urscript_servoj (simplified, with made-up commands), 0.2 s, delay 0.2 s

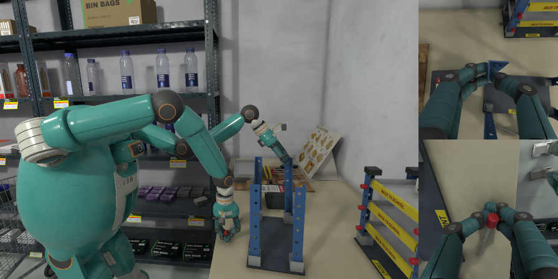R joints 119 14 -147 80 -20 25 40, 494 -38 22, 5 10 -99, -99 12 -4, 0, tips 0 -2 144, 12 2 146, -12 2 146. L joints 78 -3 23 60 -12 -86 87, 724 106 255, 60 -8 -80, -14 -99 -1, 0, tips 0 6 144, 12 -6 145, -12 -6 146. Torso joints 480. Base. Camera 507 -781 539, -9 97 -21, 100 8 -3
right: servoj([2.0746, 0.2433, -2.5699, 1.3938, -0.3471, 0.4436, 0.7014])
right: rq_move(255)
right: set_thumb([0.000, -0.002, 0.144])
right: set_index([0.012, 0.002, 0.146])
right: set_middle([-0.012, 0.002, 0.146])
left: servoj([1.3574, -0.0563, 0.3928, 1.0558, -0.2078, -1.5084, 1.5139])
left: rq_move(255)
left: set_thumb([0.000, 0.006, 0.144])
left: set_index([0.012, -0.006, 0.145])
left: set_middle([-0.012, -0.006, 0.146])
set_torso([0.480])
set_base([0.000, 0.000, 0.0000])

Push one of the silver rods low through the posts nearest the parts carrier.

right: servoj([2.0816, 0.2436, -2.5708, 1.3996, -0.3465, 0.4415, 0.7048])
right: set_thumb([0.000, -0.003, 0.144])
right: set_index([0.012, 0.003, 0.146])
right: set_middle([-0.012, 0.004, 0.146])
left: servoj([1.3462, -0.0595, 0.3932, 1.0624, -0.2076, -1.5225, 1.5100])
left: set_thumb([0.000, -0.017, 0.130])
left: set_index([0.012, 0.012, 0.136])
left: set_middle([-0.012, 0.012, 0.136])
set_base([0.000, 0.000, 0.0001])
